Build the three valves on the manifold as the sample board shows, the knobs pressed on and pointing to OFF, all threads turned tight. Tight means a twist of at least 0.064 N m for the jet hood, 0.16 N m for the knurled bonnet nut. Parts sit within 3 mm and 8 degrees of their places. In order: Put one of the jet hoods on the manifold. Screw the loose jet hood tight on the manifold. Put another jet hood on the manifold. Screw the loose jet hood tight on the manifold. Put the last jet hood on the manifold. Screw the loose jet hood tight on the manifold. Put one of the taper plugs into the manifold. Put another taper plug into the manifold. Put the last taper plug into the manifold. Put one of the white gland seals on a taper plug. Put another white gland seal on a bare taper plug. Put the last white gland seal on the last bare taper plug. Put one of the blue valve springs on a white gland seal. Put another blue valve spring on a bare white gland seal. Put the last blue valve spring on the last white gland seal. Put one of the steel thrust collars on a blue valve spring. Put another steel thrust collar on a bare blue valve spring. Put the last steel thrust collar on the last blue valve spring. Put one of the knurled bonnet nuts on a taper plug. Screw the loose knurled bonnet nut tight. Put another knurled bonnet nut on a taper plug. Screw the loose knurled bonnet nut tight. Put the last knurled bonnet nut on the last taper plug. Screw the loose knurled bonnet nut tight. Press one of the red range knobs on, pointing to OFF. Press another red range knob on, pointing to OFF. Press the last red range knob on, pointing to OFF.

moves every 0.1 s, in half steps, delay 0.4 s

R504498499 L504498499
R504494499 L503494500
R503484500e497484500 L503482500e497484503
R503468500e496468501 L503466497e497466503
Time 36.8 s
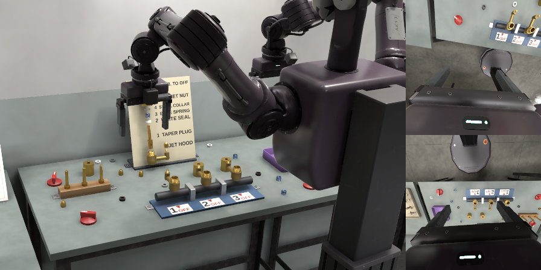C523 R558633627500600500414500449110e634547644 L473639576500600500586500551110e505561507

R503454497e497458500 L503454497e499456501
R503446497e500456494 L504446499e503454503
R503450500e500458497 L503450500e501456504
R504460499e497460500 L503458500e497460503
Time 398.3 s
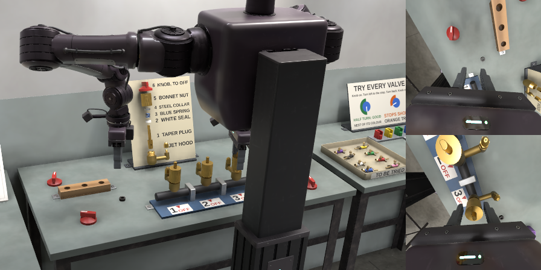C523 R543698652500600500469500595048e586587697 L451686618500600500493500600032e415585562

R504498499500392500500
R500498500501400501500e486482500
R501502499500438500500
R503500497500478500500
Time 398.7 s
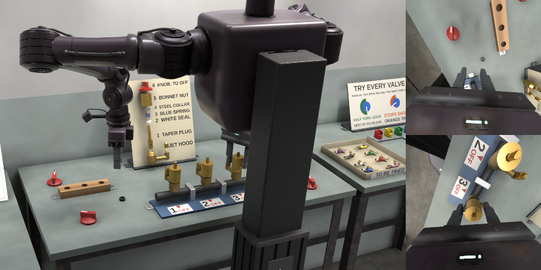C523 R543698652500600500405500532048e585586697 L451686618500600500493500600032e415586561

hold
R503498500500500500482
hold
hold
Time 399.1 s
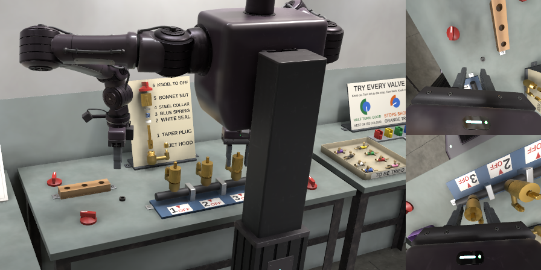C523 R543698652500600500401500484048e583583696 L451686618500600500493500600032e415585562

hold
hold
hold
hold
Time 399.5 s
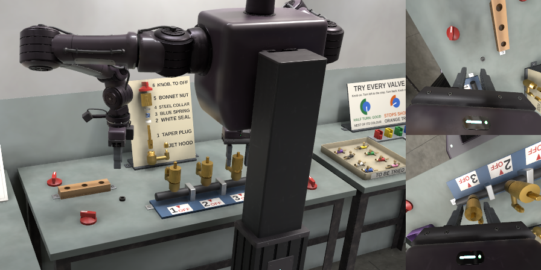C523 R543697652500600500401500484048e583583696 L451686618500600500493500600032e415585562

hold
R503500497500508500500
R503500497500546500500
R503500497500586500500
R503500497500604500500
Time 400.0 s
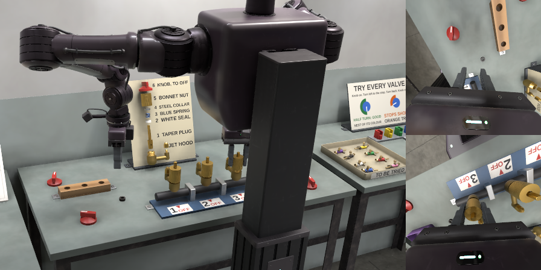C523 R543697652500600500401500484035e583583696 L451686618500600500493500600032e415585562

R503500497500610500500
R503500497500610500500
R503500497500608500500
R503500497500608500500
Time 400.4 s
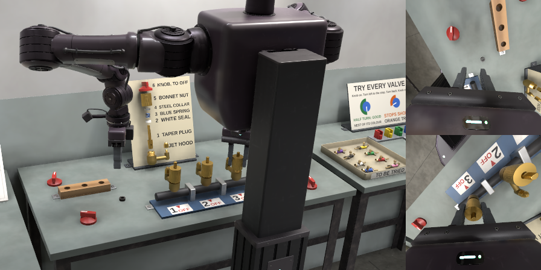C523 R543697652500600500404500527035e585586697 L451686618500600500493500600032e415585562

R503500497501608501500
R503500497501608501500e517518500
R504498496501610501500
R504498496501610501500
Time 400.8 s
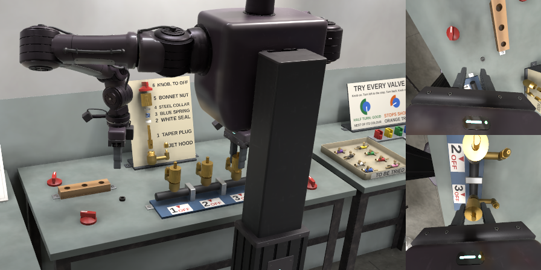C523 R542697652500600500455500589035e589592696 L451686618500600500493500600032e415585562

R504498496501608501500
R504498496501608501500
R504498496500608500500e509516495
R503498494500608500500
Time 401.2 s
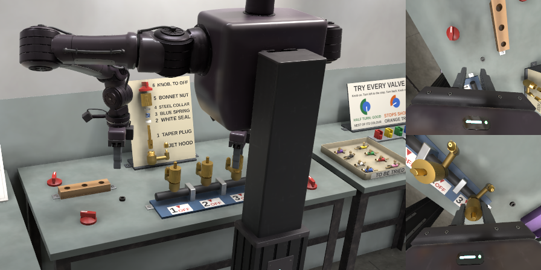C523 R542697652500600500536500593035e593597696 L451686618500600500493500600032e415585562

R503498494500610500500
R503498494499608501500e504502499
R503498494499608501500e499492501
R503498494500608500500
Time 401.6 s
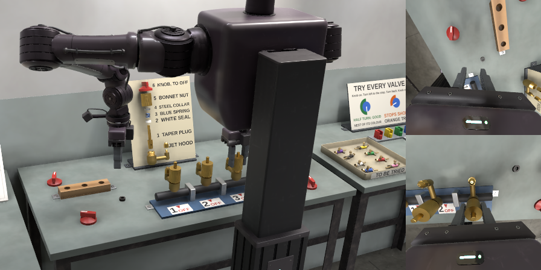C523 R543698652500600500593500537035e596602695 L451686618500600500493500600032e415585562

R502498496499608501500e501500499
R502498496499608501500e499492501
R502498496501608501500
R502498496501610501500e500502500
